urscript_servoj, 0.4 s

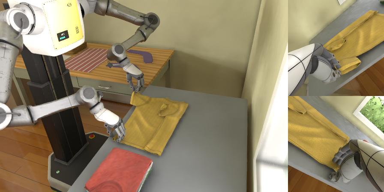R joints 13 47 -59 121 -2 -71 74, 480 -209 17, 1 0 -100, 100 0 1, 31, tips 15 27 135, 25 74 135, 6 74 135, -11 76 131. L joints 55 44 -104 135 8 -91 116, 430 94 85, -3 0 -100, -100 0 3, 0, tips 18 -45 132, 25 -59 135, 6 -59 134, -11 -56 132. Torso joints 802. Base. Camera 964 -834 700, -39 76 -53, 90 43 -5
servoj([0.2264, 0.8195, -1.0358, 2.1101, -0.0401, -1.2381, 1.2849]) # right
rq_move(180) # right
set_thumb([0.015, 0.027, 0.135]) # right
set_index([0.025, 0.074, 0.135]) # right
set_middle([0.006, 0.074, 0.135]) # right
set_ring([-0.011, 0.076, 0.131]) # right
servoj([0.9635, 0.7718, -1.8235, 2.3514, 0.1396, -1.5805, 2.0184]) # left
rq_move(255) # left
set_thumb([0.018, -0.045, 0.132]) # left
set_index([0.025, -0.059, 0.135]) # left
set_middle([0.006, -0.059, 0.134]) # left
set_ring([-0.011, -0.056, 0.132]) # left
set_torso([0.802])
set_base([0.000, 0.000, 0.0000])

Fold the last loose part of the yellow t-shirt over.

servoj([0.2329, 0.8171, -1.0341, 2.1000, -0.0285, -1.2346, 1.2808]) # right
rq_move(195) # right
set_thumb([0.015, 0.032, 0.134]) # right
set_index([0.025, 0.071, 0.135]) # right
set_middle([0.006, 0.072, 0.135]) # right
set_ring([-0.011, 0.069, 0.131]) # right
set_thumb([0.018, -0.052, 0.129]) # left
set_index([0.024, -0.054, 0.132]) # left
set_middle([0.006, -0.058, 0.134]) # left
